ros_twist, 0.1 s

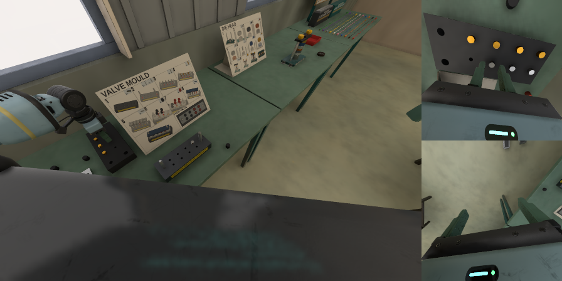R 344 -392 402, 0 0 -100, 0 100 0, 110. L 441 509 70, -1 1 -100, 65 76 0, 30. Base. Head 6 55. Camera 128 8 575, 56 6 -82, 11 -99 0

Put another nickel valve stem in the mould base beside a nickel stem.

right_twist: {linear: {x: 0.000, y: 0.000, z: 0.000}, angular: {x: 0.00, y: 0.00, z: 0.00}}
right_gripper: {position: 0.110}
left_twist: {linear: {x: -0.001, y: 0.001, z: -0.017}, angular: {x: 0.00, y: 0.00, z: 0.00}}
left_gripper: {position: 0.030}
cmd_vel: {linear: {x: 0.000, y: 0.000}, angular: {z: 0.00}}
head: {pan: 0.00, tilt: 0.00}
